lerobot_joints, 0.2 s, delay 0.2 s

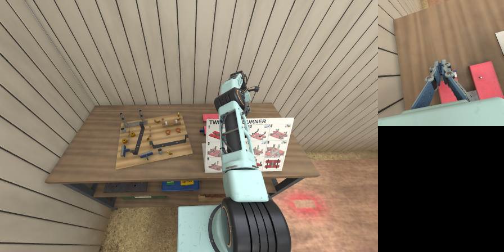R joints 1 80 -44 37 15 63 76, 703 -306 88, -1 -50 -86, -100 1 0, 5. Torso joints 444. Base. Head -2 48. Camera -1 132 728, 66 -2 -75, -3 -100 0
{"j1.pos": 1.4, "j2.pos": 80.0, "j3.pos": -43.6, "j4.pos": 36.6, "j5.pos": 14.6, "j6.pos": 62.6, "j7.pos": 75.6, "grip.pos": 4, "t1.pos": 444.2, "forward.pos": 0.0, "left.pos": 0.0, "turn_left.pos": 0.0, "pan.pos": -1.9, "tilt.pos": 48.4}

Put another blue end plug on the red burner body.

{"j1.pos": 1.4, "j2.pos": 80.0, "j3.pos": -43.6, "j4.pos": 36.6, "j5.pos": 14.6, "j6.pos": 62.6, "j7.pos": 75.6, "grip.pos": 0, "t1.pos": 444.3, "forward.pos": 0.4, "left.pos": -23.1, "turn_left.pos": 0.0, "pan.pos": -1.9, "tilt.pos": 48.4}
